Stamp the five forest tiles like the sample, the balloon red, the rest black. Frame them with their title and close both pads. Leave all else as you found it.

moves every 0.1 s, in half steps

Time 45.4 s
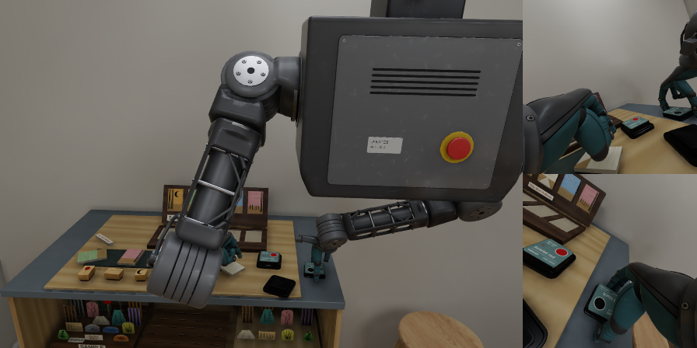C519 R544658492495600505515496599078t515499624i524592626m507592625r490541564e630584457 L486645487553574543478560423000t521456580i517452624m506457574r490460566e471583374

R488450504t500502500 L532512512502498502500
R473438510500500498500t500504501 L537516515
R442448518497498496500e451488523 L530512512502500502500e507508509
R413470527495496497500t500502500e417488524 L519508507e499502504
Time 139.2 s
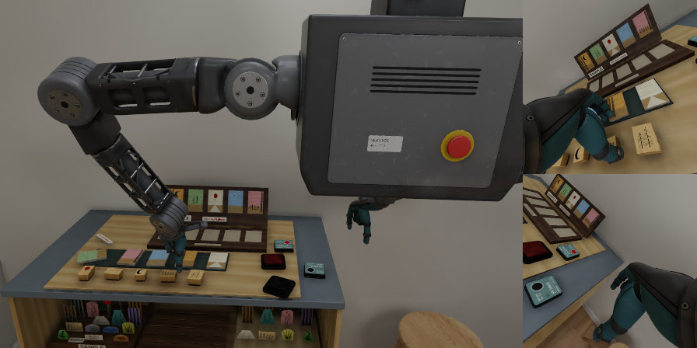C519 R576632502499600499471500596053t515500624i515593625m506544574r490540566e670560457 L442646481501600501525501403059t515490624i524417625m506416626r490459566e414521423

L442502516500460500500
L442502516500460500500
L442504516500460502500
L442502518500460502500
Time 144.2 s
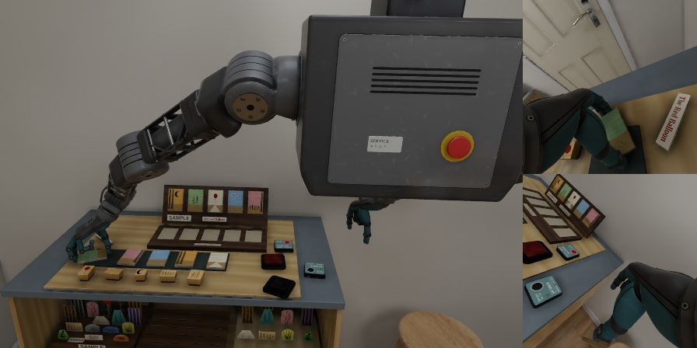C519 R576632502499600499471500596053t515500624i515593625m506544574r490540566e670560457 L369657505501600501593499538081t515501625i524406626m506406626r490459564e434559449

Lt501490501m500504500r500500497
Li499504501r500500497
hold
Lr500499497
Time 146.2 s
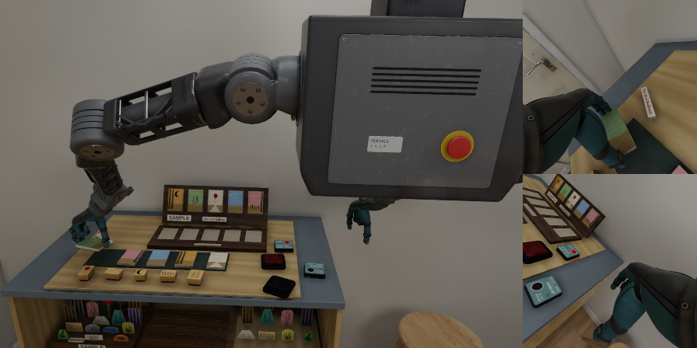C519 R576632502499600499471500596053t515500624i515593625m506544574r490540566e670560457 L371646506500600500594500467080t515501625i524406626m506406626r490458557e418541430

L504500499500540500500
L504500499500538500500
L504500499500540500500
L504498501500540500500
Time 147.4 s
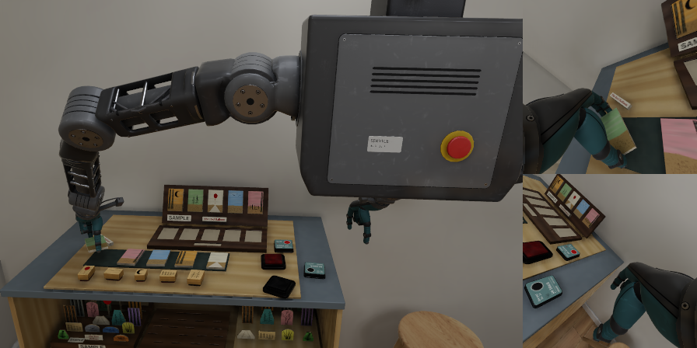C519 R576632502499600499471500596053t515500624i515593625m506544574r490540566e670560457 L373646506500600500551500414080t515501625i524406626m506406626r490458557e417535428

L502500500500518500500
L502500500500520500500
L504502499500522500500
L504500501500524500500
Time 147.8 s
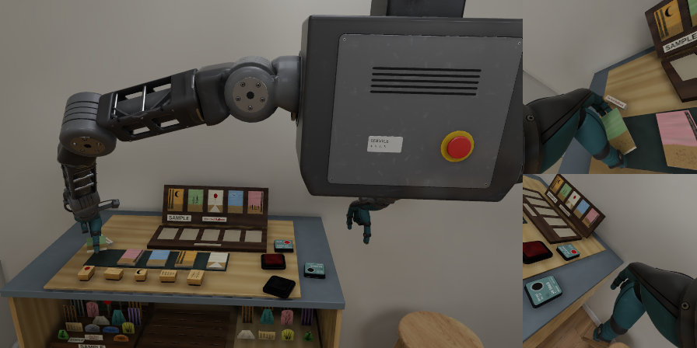C519 R576632502499600499471500596053t515500624i515593625m506544574r490540566e670560457 L374646506500600500539500408080t515501625i524406626m506406626r490458557e417538426

L504500501500530500500
L502498500500536500500
L504502497500538500500
L504506499500536500500
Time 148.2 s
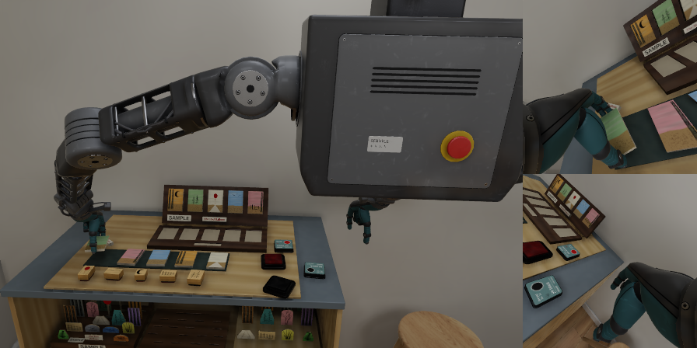C519 R576632502499600499471500596053t515500624i515593625m506544574r490540566e670560457 L374646506500600500516500401080t515501625i524406626m506406626r490458557e419545424

L504514501500532500500t499492501i501505501r500499499
L502522502500524500500
L500536500500514500500
L500544500
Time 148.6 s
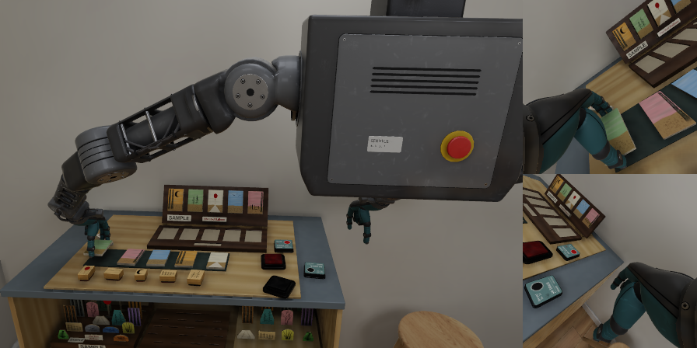C519 R576632502499600499471500596053t515500624i515593625m506544574r490540566e670560457 L375651506500600500499500400080t514501625i525406626m507406626r490457556e424554428

L502540500500502502500
L502528500
Lt501491501i499504500m499504500
L498504500
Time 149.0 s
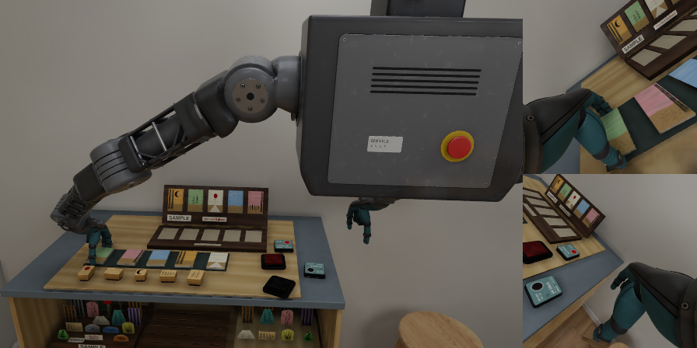C519 R576632502499600499471500596053t515500624i515593625m506544574r490540566e670560457 L375656506500600501498501400080t514501625i525406626m507406625r490457556e428560432

hold
hold
Lt501494500i500502500m499502500
Lt500498500i500501500m500501500
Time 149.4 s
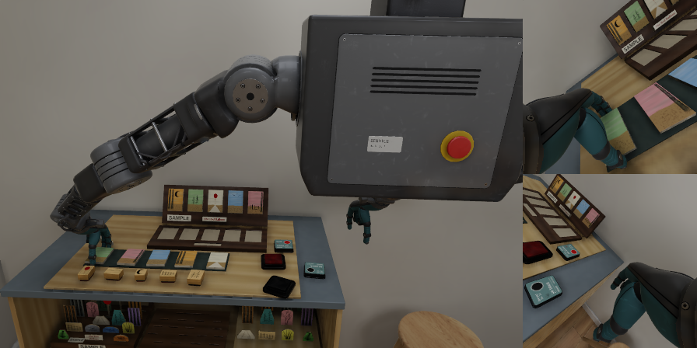C519 R576632502499600499471500596053t515500624i515593625m506544574r490540566e670560457 L375657506500600501497501400081t515501624i524406625m507406625r490457556e428560432

Lt500501500i500499500m500499500
Lt500503500i500497500m500497500
Lt500503500i500496500m500496500
hold
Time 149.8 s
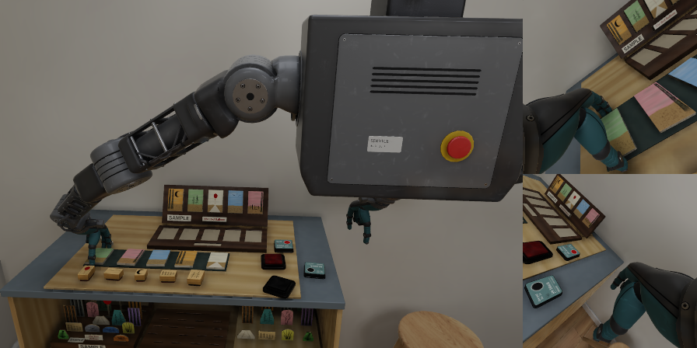C519 R576632502499600499471500596053t515500624i515593625m506544574r490540566e670560457 L375657506500600501498501400086t515505624i524402625m507405625r490457556e428560432

Lt500500501m500496500
Lm499495500
hold
Li500499500m499494501
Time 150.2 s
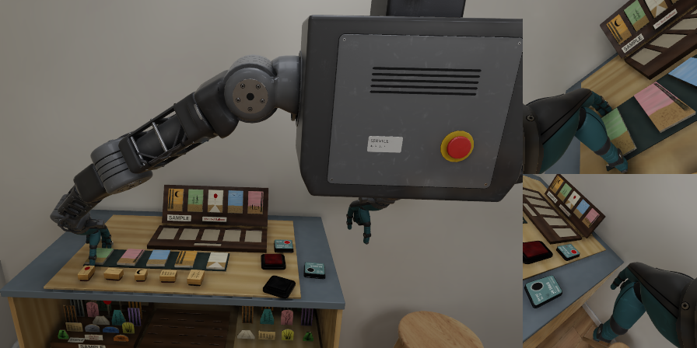C519 R576632502499600499471500596053t515500624i515593625m506544574r490540566e670560457 L375657506500600501498500400089t514505625i524402625m506400625r490457556e428560433

Lt500500499m500498500r500501503
hold
Lt500501500m500501500r500501503e504508499
hold
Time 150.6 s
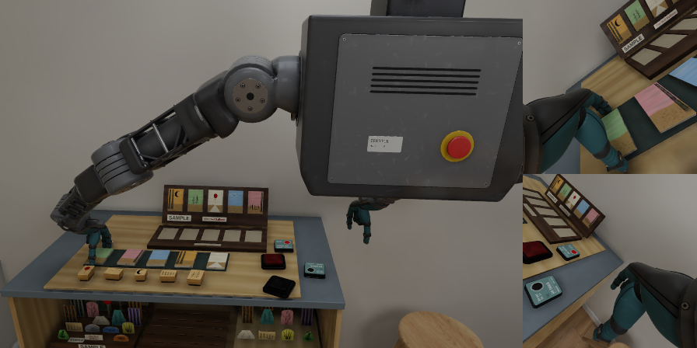C519 R576632502499600499471500596053t515500624i515593625m506544574r490540566e670560457 L375657506500600500498500400091t514506625i524401625m506399625r490458559e428560433

L502500498500500498500r500501504e510516499
L500500500i500499500r500501505e512518498
Lt501500500r500501505e514520500
Lt501501500r500501503
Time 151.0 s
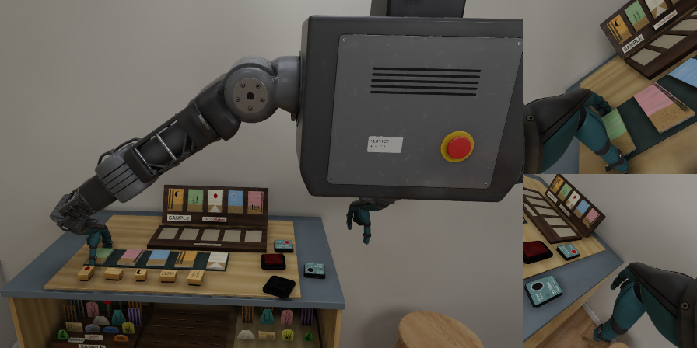C519 R576632502499600499471500596053t515500624i515593625m506544574r490540566e670560457 L375657506500600500498500400091t515506625i524400625m506400625r490459564e430564432

Lr500501502e512514498
L500500500e514518500
L502500500e510512499
L500496500e501502496
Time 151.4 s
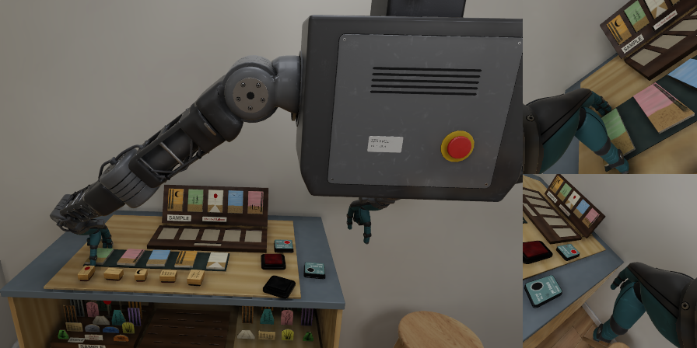C519 R576632502499600499471500596053t515500624i515593625m506544574r490540566e670560457 L375657506500600500498500400092t515507625i524399625m506400625r490460566e432566432

L498486500
L500476500
L509462495500494500500
L521450491500488500500e480482406
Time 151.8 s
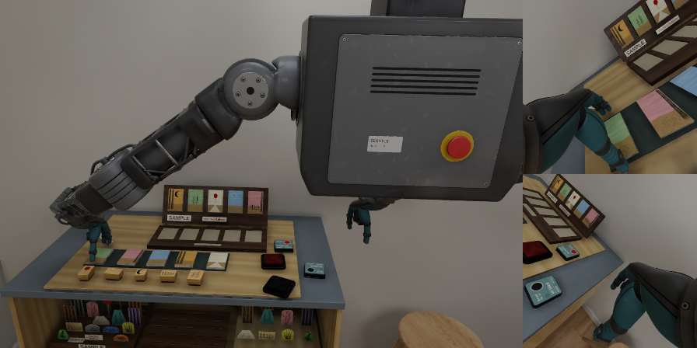C519 R576632502499600499471500596053t515500624i515593625m506544574r490540566e670560457 L376651505500600500501500400092t515507625i524399625m506400625r490460566e430565425

L542458482498478500500e479472394
L559474477500468500500
L571492476500464500500
L575500475502464498500e498476430
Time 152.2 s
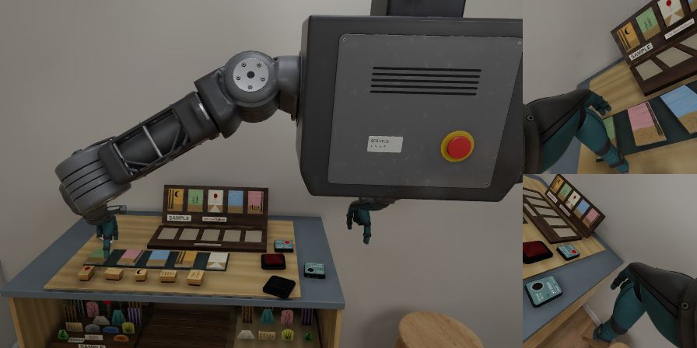C519 R576632502499600499471500596053t515500624i515593625m506544574r490540566e670560457 L388646500499600499522499402092t515507625i524399625m506400625r490460566e425557405

L575502475502464498500e523512434
L577504471502462498500e549548432
L577502471500460498500
L575502471500458500500
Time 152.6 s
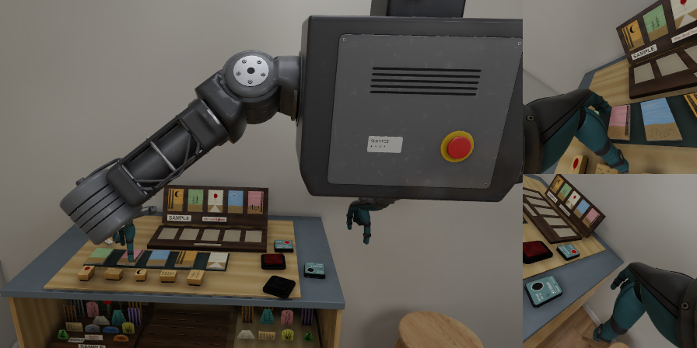C519 R576632502499600499471500596053t515500624i515593625m506544574r490540566e670560457 L404646494501600500548500412092t515507625i524399625m506400625r490460566e434565392

L573502471500458500500
L575502471500460500500
L575500471500460500500
L577502471500460500500
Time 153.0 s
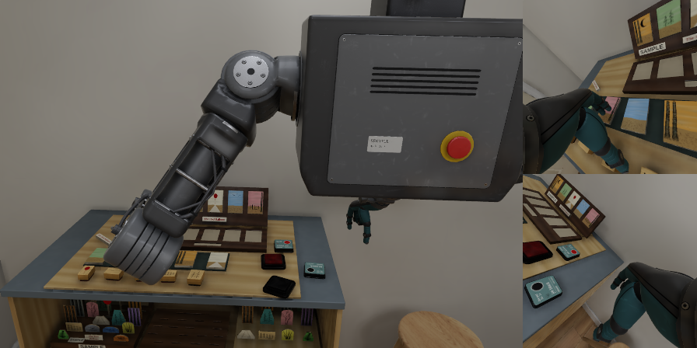C519 R576632502499600499471500596053t515500624i515593625m506544574r490540566e670560457 L419646488501600501571500430092t515507625i524399625m506400625r490460566e452578383

L577504471500460500500
L577502473498460500500
L577502473498460500500e580528493
L577502471500460500500e551512491
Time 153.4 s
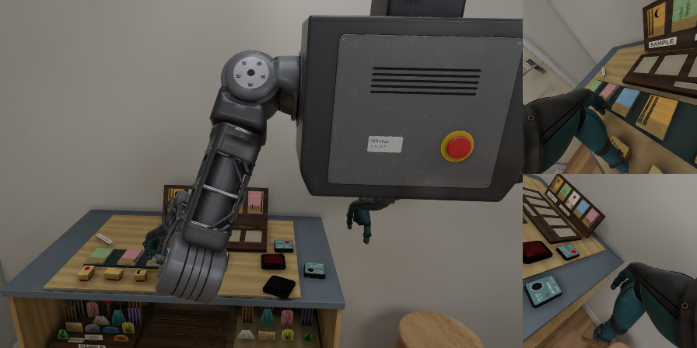C519 R576632502499600499471500596053t515500624i515593625m506544574r490540566e670560457 L435647482501600501588500453092t515507625i524399625m506400625r490460566e472586380

L574502469500460502500e527502488
L573500471500460500500e513500494
L569500474500464500500e506500499
L559502477500468500500e502502502
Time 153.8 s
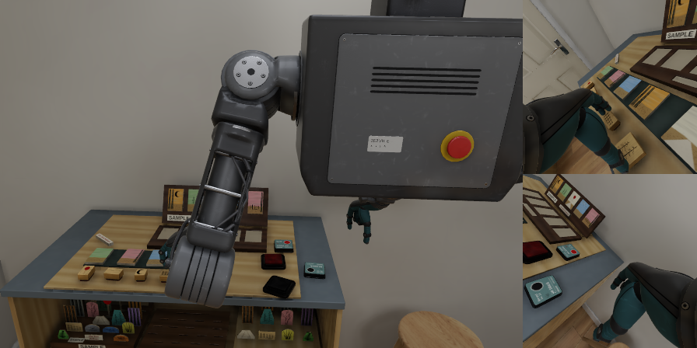C519 R576632502499600499471500596053t515500624i515593625m506544574r490540566e670560457 L450647476500600502598500479092t515507625i524399625m506400625r490460566e476587378

L548502481498476500500e499502504
L533500489500484498500e495502507
L518500495500490498500e495500505
L506502497e496500503
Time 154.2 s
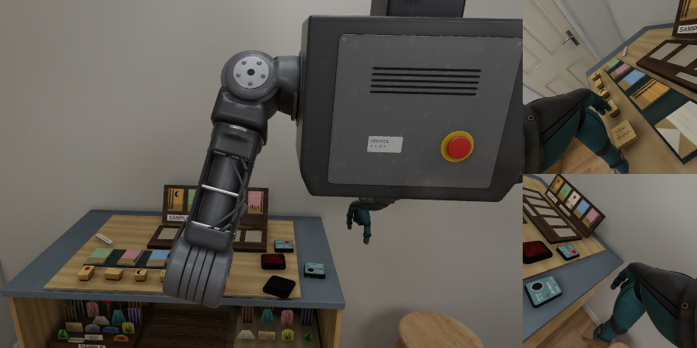C519 R576632502499600499471500596053t515500624i515593625m506544574r490540566e670560457 L455647474500600502600500490092t515507625i524399625m506400625r490460566e475587379

Le498500502
hold
hold
L501500504t500492500i499510500m500510500
L501504508t500489500i499512500m500512500
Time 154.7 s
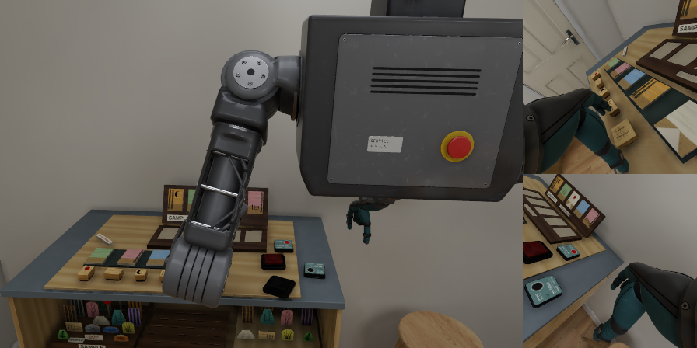C519 R576632502499600499471500596053t515500624i515593625m506544574r490540566e670560457 L455647474501600501600500490088t515505625i524402626m506402625r490460566e475587379

L502512514i500511500m500512500
L502520516498500500500t500491499i500510500m500511500
L499524510t500491500i500505500m500505500
L499524504t500496500i500504500m500505500
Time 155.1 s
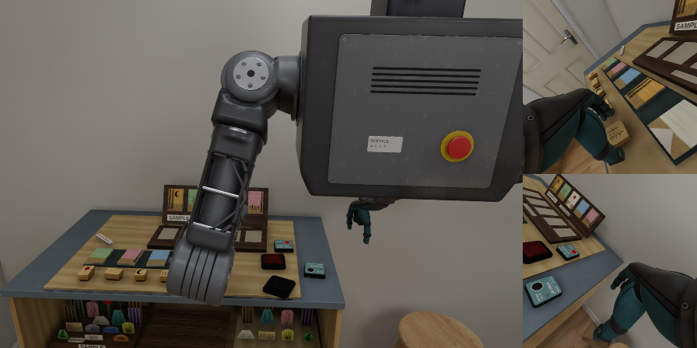C519 R576632502499600500471500596053t515500624i515593625m506544574r490540566e670560457 L456650476501600500600499490060t515492624i524416626m506417625r490460566e476589382

L500524500t500496500i500502500
L500522500t500495500i500503500m500504500
L500516500t500498500i500502500m500501500
L500510500t500492499i500505499m500504499r500500499
